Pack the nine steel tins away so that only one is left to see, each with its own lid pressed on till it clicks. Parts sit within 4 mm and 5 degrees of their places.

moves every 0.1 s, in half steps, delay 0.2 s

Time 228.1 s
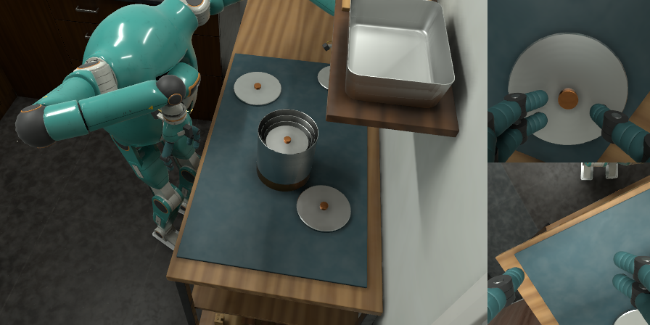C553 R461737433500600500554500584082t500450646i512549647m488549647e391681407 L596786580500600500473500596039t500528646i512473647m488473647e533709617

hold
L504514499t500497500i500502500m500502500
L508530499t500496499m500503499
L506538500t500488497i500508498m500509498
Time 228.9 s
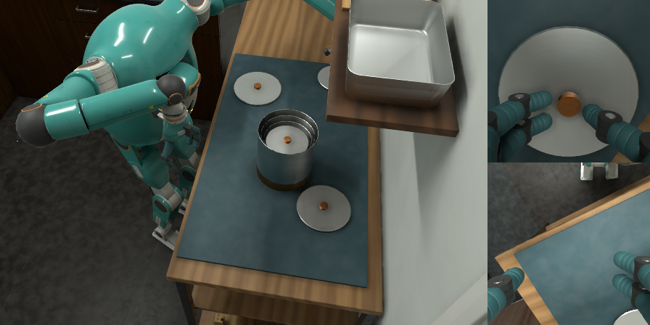C553 R461737433500600500554500584082t500450646i512549647m488549647e391681408 L597793580500600500473500596026t500521644i512478646m488478646e534713615

Lt500506502
Lt500503501
Lt500497500i500504500m500504500
Lt500496500i500505500m500505500
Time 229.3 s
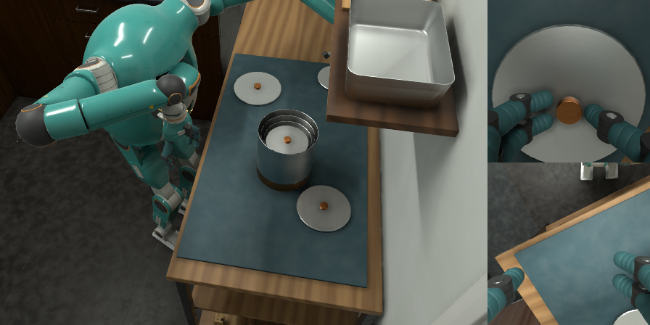C553 R461737433500600500554500584082t500450646i512549647m488549647e391681408 L597795580500600500473500596030t500524645i512477646m488478647e534713615

Lt500496500
Lt500496500i500505500m500505500
Lt500496500i500505500m500505500
Lt500501500i500505500m500505500
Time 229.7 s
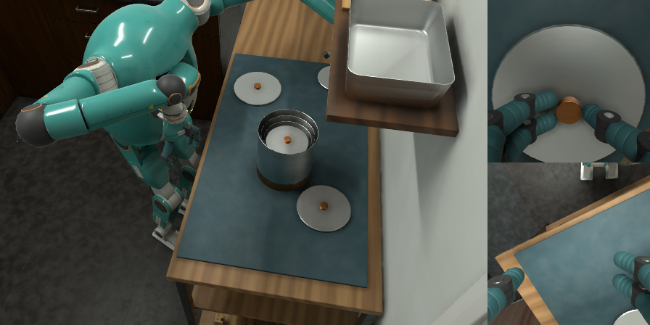C553 R461737433500600500554500584082t500450646i512549647m488549647e391681408 L597795580500600500473500596021t500520645i512482647m488482647e534713615

Lt500501500i500505500m500501500
Li500505500
Lt500488496i500506497m500508497
Lt500478491i500513494m500516494
Lt500477490i500514493m500516493
Lm500516493
